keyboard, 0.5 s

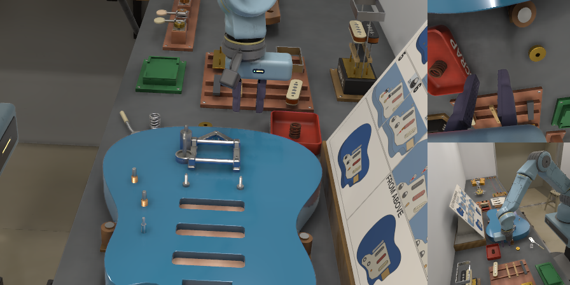R 64 530 1047, 0 100 0, -100 0 4, 26. Base. Camera 583, 2 50 87, 100 -4 0

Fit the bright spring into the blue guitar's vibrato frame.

> a116 w11
